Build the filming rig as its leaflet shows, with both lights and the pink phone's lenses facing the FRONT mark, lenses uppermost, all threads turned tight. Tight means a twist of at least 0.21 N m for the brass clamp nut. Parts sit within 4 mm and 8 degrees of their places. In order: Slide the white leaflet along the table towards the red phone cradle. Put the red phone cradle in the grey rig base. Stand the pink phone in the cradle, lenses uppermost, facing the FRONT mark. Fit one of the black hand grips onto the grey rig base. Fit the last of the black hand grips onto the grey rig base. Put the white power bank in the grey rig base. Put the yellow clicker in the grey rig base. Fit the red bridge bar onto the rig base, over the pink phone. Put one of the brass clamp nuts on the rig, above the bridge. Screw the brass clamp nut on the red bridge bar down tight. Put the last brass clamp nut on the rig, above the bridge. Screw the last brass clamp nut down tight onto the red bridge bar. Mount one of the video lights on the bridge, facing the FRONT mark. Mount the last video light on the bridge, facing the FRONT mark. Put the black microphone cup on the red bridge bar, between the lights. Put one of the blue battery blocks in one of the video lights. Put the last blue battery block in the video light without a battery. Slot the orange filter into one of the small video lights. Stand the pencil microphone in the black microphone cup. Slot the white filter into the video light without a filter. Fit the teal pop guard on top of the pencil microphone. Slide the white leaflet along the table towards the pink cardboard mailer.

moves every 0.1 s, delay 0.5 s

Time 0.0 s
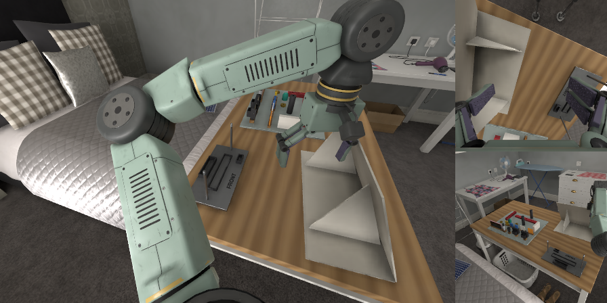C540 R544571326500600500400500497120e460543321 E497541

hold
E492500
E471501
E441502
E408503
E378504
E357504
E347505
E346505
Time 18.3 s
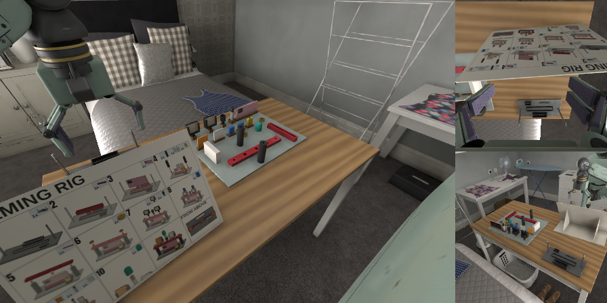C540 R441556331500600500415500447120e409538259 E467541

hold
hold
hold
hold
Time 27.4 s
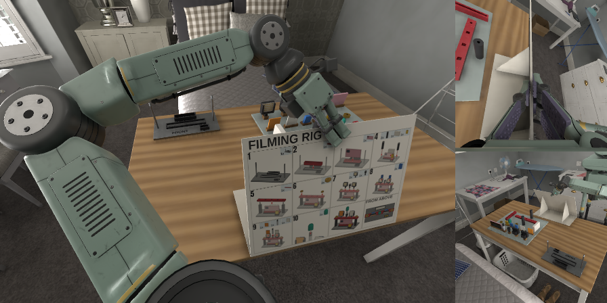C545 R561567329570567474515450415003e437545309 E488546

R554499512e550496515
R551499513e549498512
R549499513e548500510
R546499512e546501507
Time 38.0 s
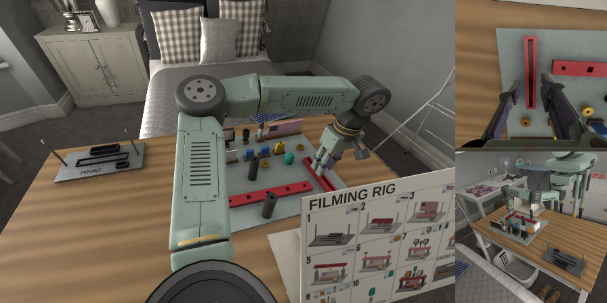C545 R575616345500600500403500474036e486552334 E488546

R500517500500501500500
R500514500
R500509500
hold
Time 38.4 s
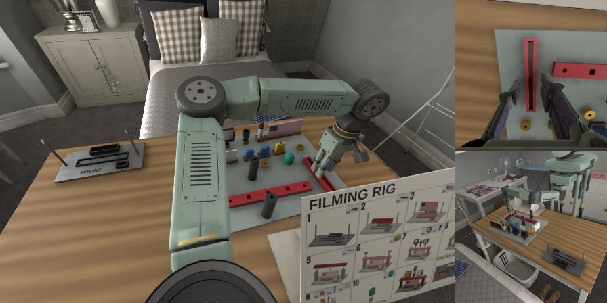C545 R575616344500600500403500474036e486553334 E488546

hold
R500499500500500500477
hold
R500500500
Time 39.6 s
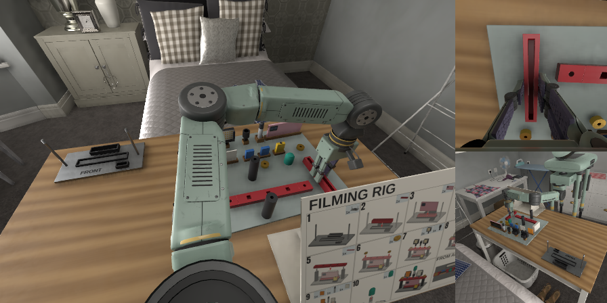C545 R575623345500600500403500475023e486556335 E488546

R497472500
R488458501
R478454501
R467457502
R459466502499499500500
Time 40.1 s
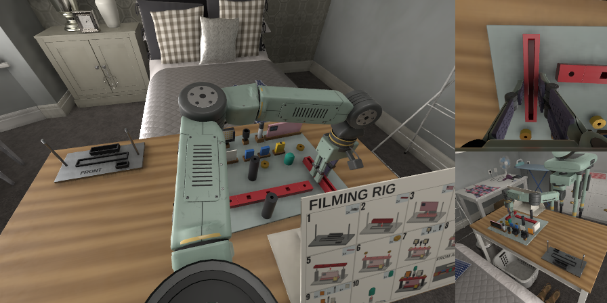C545 R575623345500600500403500475023e486556335 E488546

R451474504499498500500
R446479504499496500500
R446485503499491501500
R446489503500486501500
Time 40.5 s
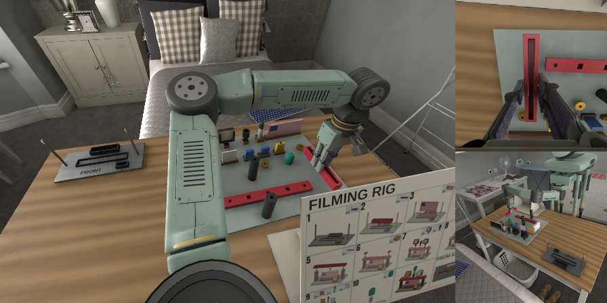C545 R570607345500600501403500475023e481549332 E488546

R445493504500483501500
R443495504499482501500
R443498503499483500500e460498468
R443499504500483500500
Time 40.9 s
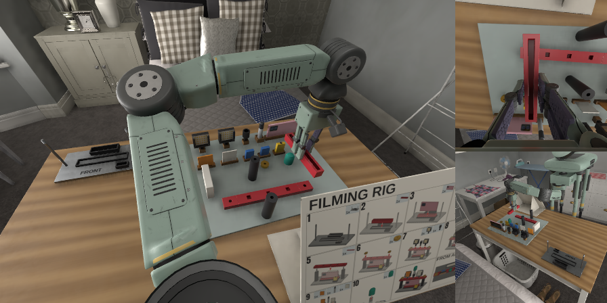C545 R551595346501600500404501472023e463545326 E488546

R444500503500483501500
R443502504500482501500
R445503504500483500500
R443504504500483500500
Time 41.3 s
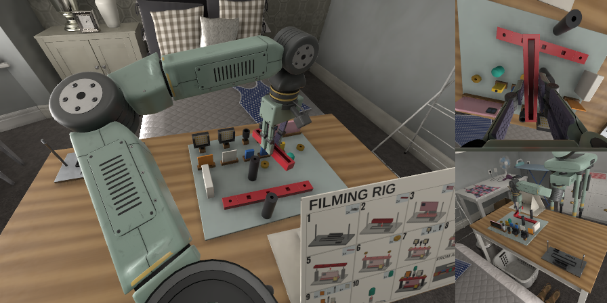C545 R531592348501600500411501454023e444544315 E488546

R445504503500483501500
R444505503499483501500
R444506503499483501500
R444506504500483500500
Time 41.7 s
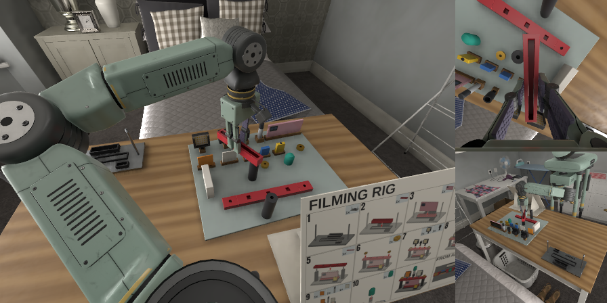C545 R504592350501600500428501431023e429544301 E488546

R443507504500483500500
R443507504500483501500
R444507504500483501500
R445507503500483501500
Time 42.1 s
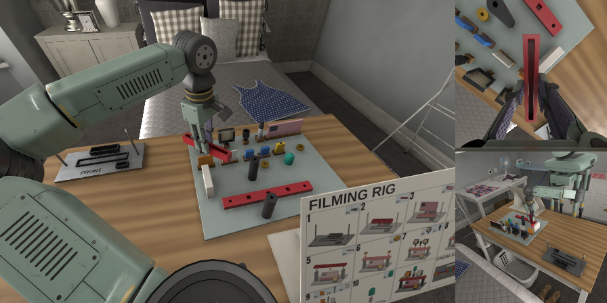C545 R483593352501600500445501416023e418547287 E488546

R445508503501483501500
R445509504501483501500
R445509504500483501500
R446509504500483500500
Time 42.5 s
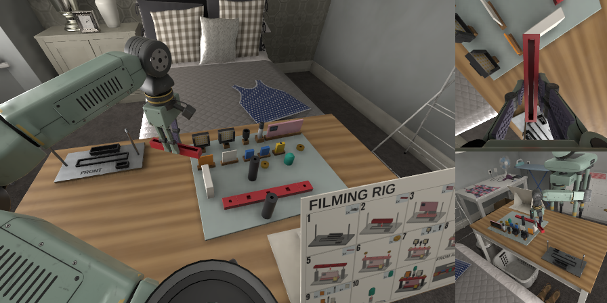C545 R459596354501600500467500406023e412550276 E488546

R447510505500484501500
R447512506500485501500
R453512508501491501500
R457513510
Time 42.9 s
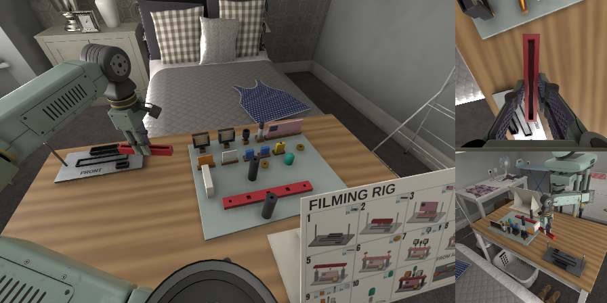C545 R435600355501600500492500400023e409553269 E488546

R460514514
R463517517
R469522521
R476525521
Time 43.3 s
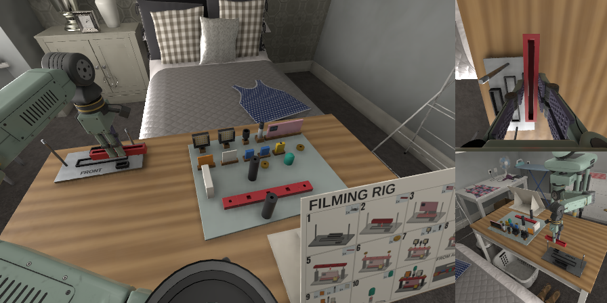C545 R409605358501600500519500402023e408556269 E488546

R487517515
R497506506
hold
hold
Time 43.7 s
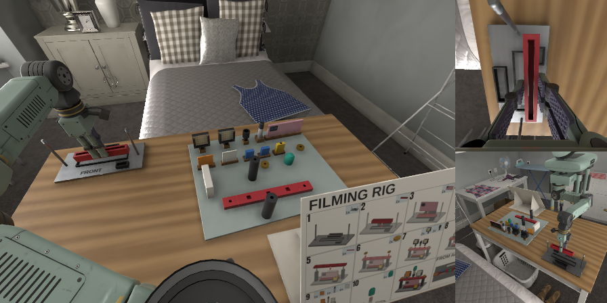C545 R391611363501600500522500402023e409561275 E488546

hold
hold
R501499501
hold
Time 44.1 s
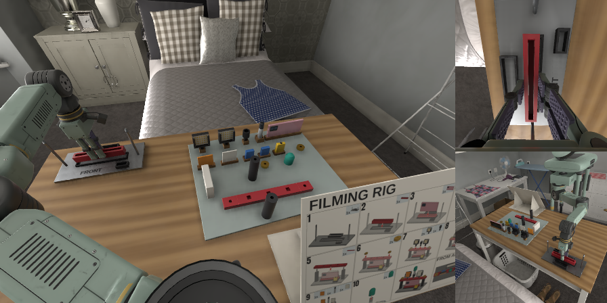C545 R385618369501600500522500402023e411565283 E488546

R500499501
hold
hold
hold
R500503497
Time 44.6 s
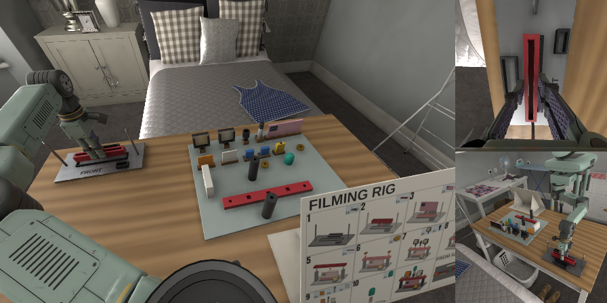C545 R385618369500600501522501402023e411565283 E488546

R499507494
R499508495
R500507498
hold
R500504500
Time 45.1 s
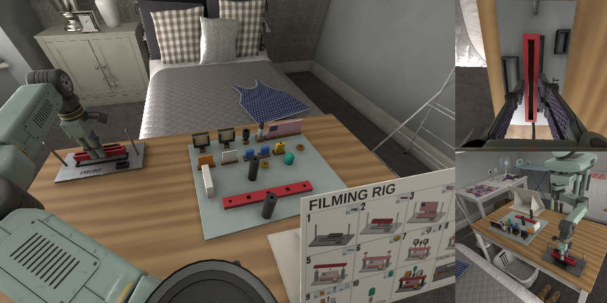C545 R385618369500600501521501402023e411565283 E488546

hold
hold
R500501500
R500498499
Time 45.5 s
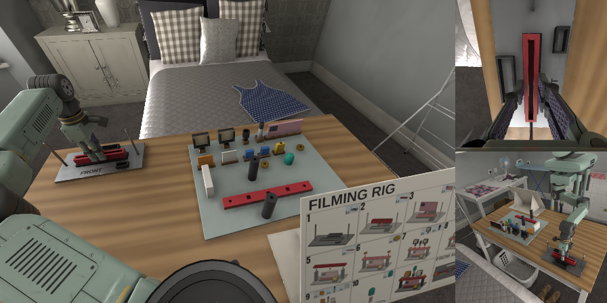C545 R385620368500600501521501402023e410566281 E488546

R500499499
R500500500
R500502500
R500502500
R500503500
R500504500
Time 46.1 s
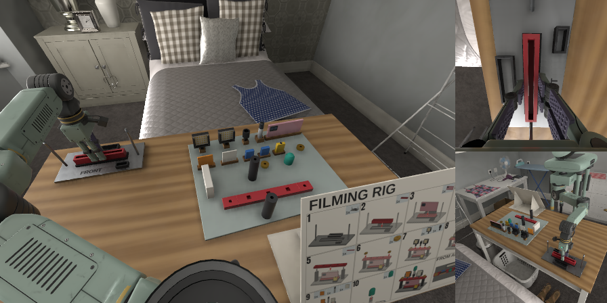C545 R385620368500600501521501402023e410565281 E488546

hold
hold
hold
hold
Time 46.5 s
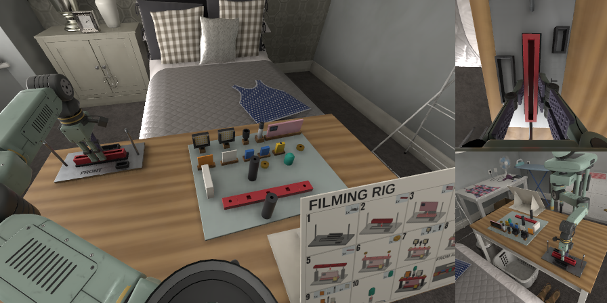C545 R385620368500600501521501402023e410566281 E488546

hold
hold
R500500499
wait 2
R500502500499500500500
R500505500
R500504500499500500500
R499502500
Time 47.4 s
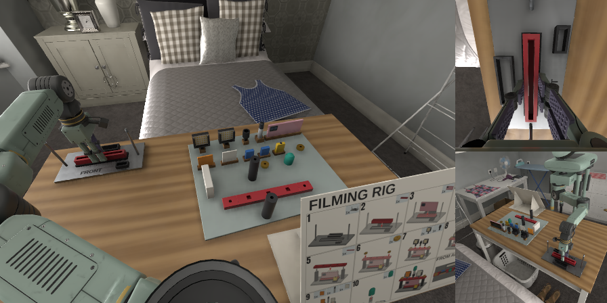C545 R385621368500600501521501402023e410566281 E488546

hold
hold
R500502500500500500510
R500502500500500500509
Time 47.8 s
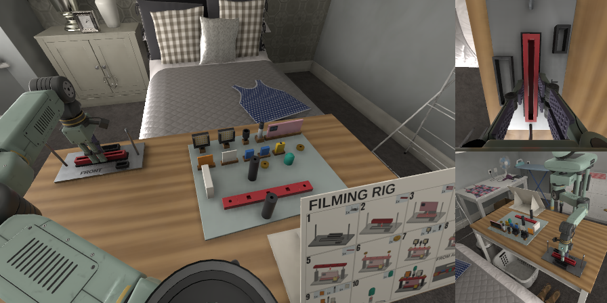C545 R385622368500600500521500402023e410566281 E488546

hold
hold
hold
hold
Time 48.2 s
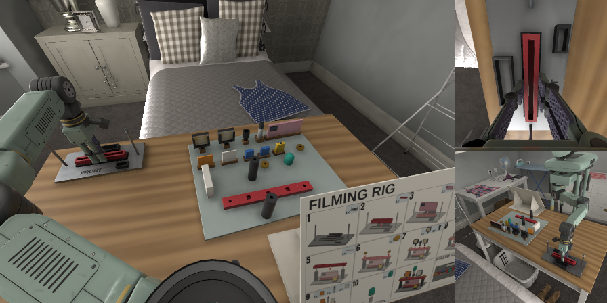C545 R385622368500600500521500402023e410566282 E488546

R500487500
R500471500
R504457501
R511451502
R520452504
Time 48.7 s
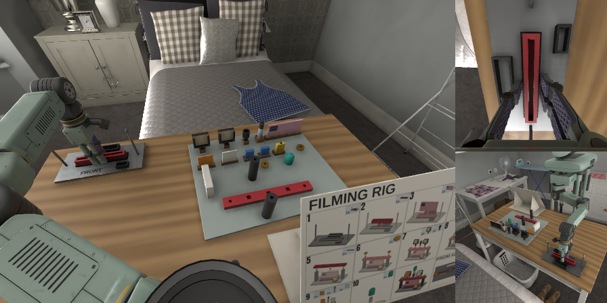C545 R385622368500600500521500402032e410567281 E488546

R529455506
R538462508
R544470509499500500489
R548478510
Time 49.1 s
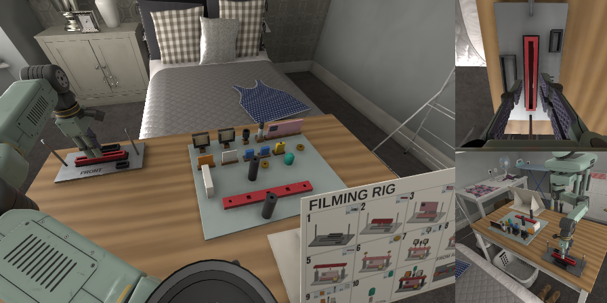C545 R385612368500600500521500402032e412561282 E488546

R551483511
R552489511
R555492511
R553495511
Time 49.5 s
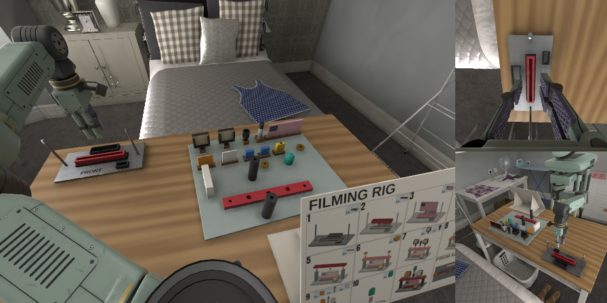C545 R397593370500600500521500402032e415552284 E488546

R554497511
R554500511
R554502511501499499500
R554503511
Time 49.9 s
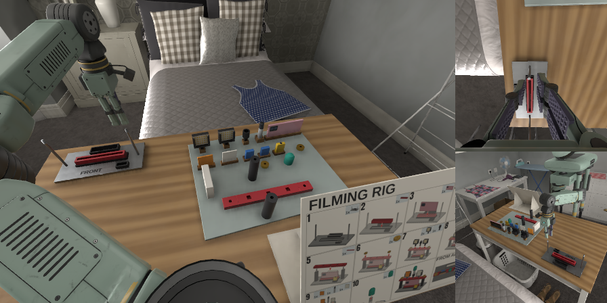C545 R419585374499600499521499402021e418546287 E488546

R554504511
R554506511500500500500
R553507511
R555507511
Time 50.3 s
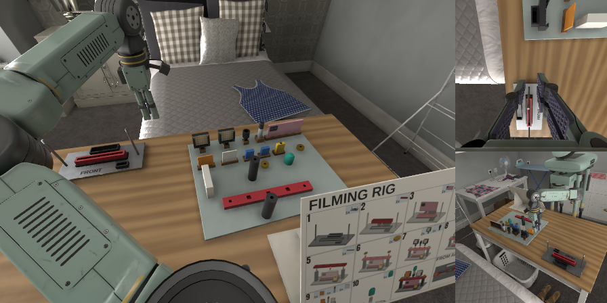C545 R442584378499600499521499402021e423544293 E488546

R555507511
R554507511
R553508511
R553508511500499500500
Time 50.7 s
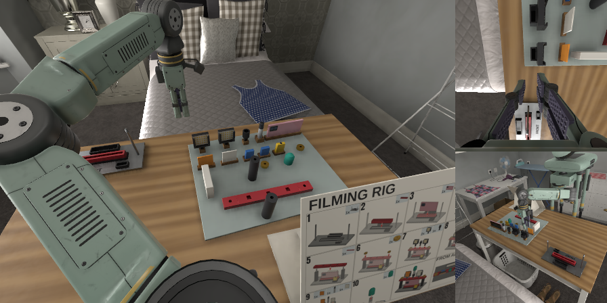C545 R465585382500600500522500402021e430543302 E488546

R554508511
R554509511
R554509511501500499500
R553509511
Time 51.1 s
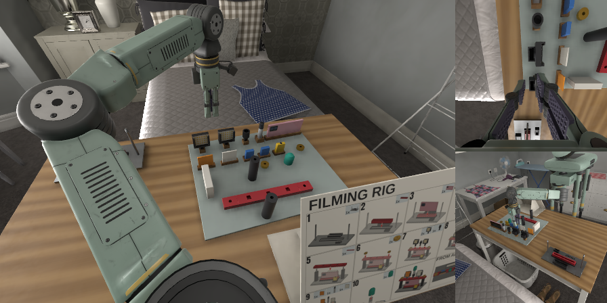C545 R488588387499600500522500402021e440544312 E488546

R553509510
R551510510
R549510510
R545510509
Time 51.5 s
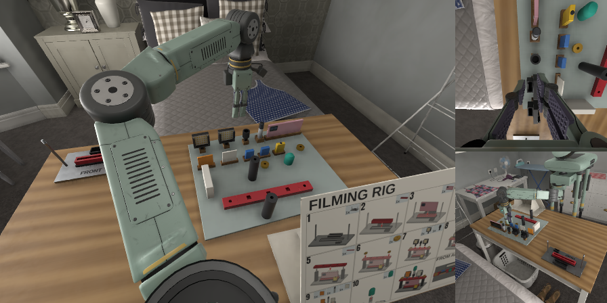C545 R511592391499600499523499403021e455545322 E488546

R544511509
R542515508
R536518507
R522512505
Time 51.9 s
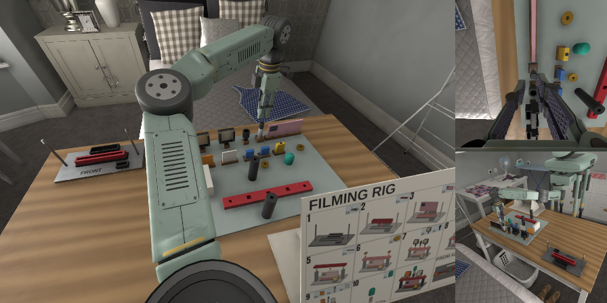C545 R534596395500600499523499403021e473548330 E488546

hold
hold
hold
R499506500
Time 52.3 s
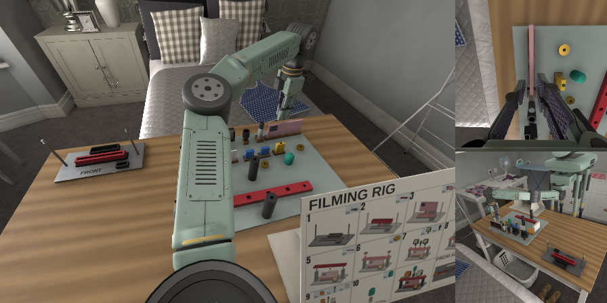C545 R550600398500600499523499403021e490552334 E488546

R498513500
R498517500500499500500
R499518500
R500516500
